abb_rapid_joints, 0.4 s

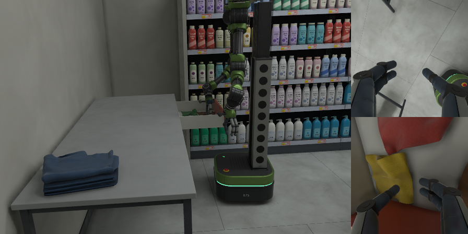R joints -32 -11 74 73 -56 72, 281 61 712, -2 37 -93, 13 -92 -37, 40, tips 0 -29 146, 12 28 147, -12 28 147. L joints 82 23 58 20 -101 34, 181 721 805, -1 23 -97, 45 -86 -21, 53, tips 0 36 146, 12 -35 147, -12 -35 147. Torso joints 718. Base. Camera 355 2466 1452, 8 -95 -30, -100 -7 -4
T_ROB_R: MoveAbsJ [-31.7,-11.1,73.6,73.2,-56.4,72.0], vmax, fine, tool0;
T_ROB_R: g_MoveTo 39.8;
T_ROB_R: Set_thumb [0.0,-28.9,145.7];
T_ROB_R: Set_index [11.5,28.1,146.6];
T_ROB_R: Set_middle [-11.5,27.8,146.7];
T_ROB_L: MoveAbsJ [82.0,22.9,58.1,19.7,-101.0,33.6], vmax, fine, tool0;
T_ROB_L: g_MoveTo 53.4;
T_ROB_L: Set_thumb [0.0,35.7,145.9];
T_ROB_L: Set_index [11.5,-34.8,146.7];
T_ROB_L: Set_middle [-11.5,-34.7,147.1];
Set_torso [717.6];
Set_base [0.0,0.0,0.0];

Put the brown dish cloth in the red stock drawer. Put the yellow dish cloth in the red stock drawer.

T_ROB_R: MoveAbsJ [-33.9,-11.8,77.8,68.6,-55.0,78.3], vmax, fine, tool0;
T_ROB_R: g_MoveTo 31.6;
T_ROB_R: Set_thumb [0.0,-22.9,143.7];
T_ROB_R: Set_index [11.5,24.1,145.6];
T_ROB_R: Set_middle [-11.5,23.8,145.7];
T_ROB_L: g_MoveTo 53.9;
T_ROB_L: Set_thumb [0.0,35.2,145.9];
T_ROB_L: Set_index [11.5,-34.5,146.8];
T_ROB_L: Set_middle [-11.5,-35.1,147.1];
Set_base [0.2,0.0,0.0];
